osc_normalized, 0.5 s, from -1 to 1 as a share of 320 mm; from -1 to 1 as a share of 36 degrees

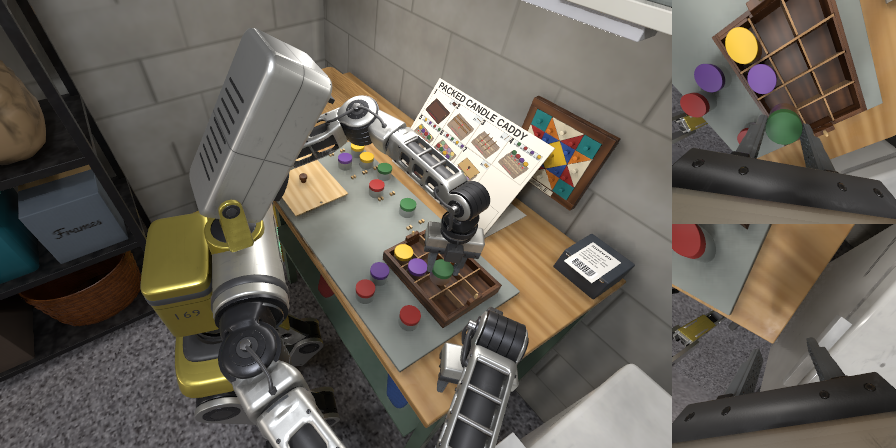R 388 -295 118, 0 0 -100, 89 -45 0, 62. L 462 -44 129, 0 0 -100, 92 -40 -1, 46. Base. Camera 117 -467 818, 15 65 -74, 97 -23 -1

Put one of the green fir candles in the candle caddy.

[-0.001, -0.001, -0.001, 0.000, 0.000, 0.000, -0.13, 0.019, -0.114, -0.040, 0.001, -0.001, 0.047, 0.34, 0.000, 0.000, 0.000]
